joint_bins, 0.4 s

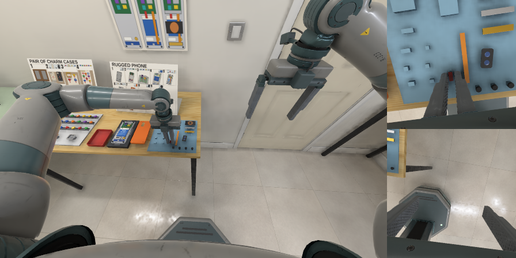R joints 91 46 -59 123 -71 115 -98, 467 -235 1088, 0 0 -100, 0 -100 0, 128. L joints 86 36 -99 115 -98 81 -100, 532 146 826, 0 0 -100, 1 -100 0, 14. Torso joints 656. Base. Camera 134 3 1378, 66 3 -75, 5 -100 0

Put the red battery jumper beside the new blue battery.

128 128 128 128 128 128 128 255 128 128 128 128 128 128 128 20 128 128 128 128
